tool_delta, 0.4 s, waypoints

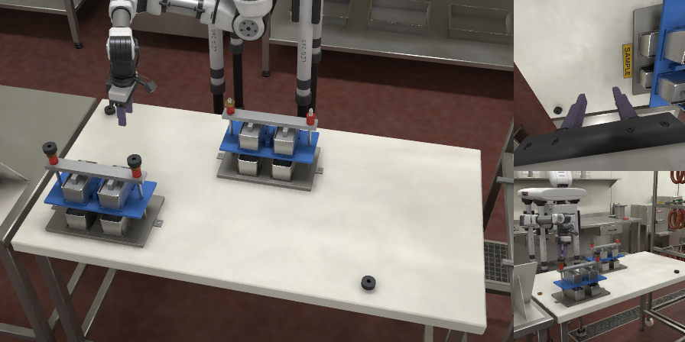R -380 1150 1428, -10 99 2, -17 1 -99, 48. Base. Camera 2140, -1 69 72, 100 1 0

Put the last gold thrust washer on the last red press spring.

R381533583500495500500 B500500500
